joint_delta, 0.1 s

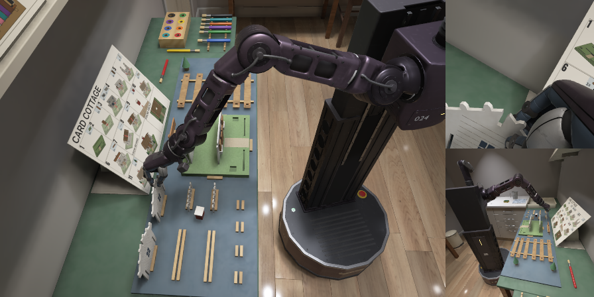R joints 32 119 -105 82 38 -14 146, 59 -748 110, 22 -17 -96, -30 -95 10, 0, tips 13 33 104, 20 43 105, 5 44 105, -8 34 52, -17 33 47. Torso joints 695. Base. Camera 558 -627 877, -60 9 -80, 21 98 -5

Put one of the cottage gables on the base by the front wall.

R472513517506518511492500t506535477i493480489m499483489r500500498l500500499 B500500500
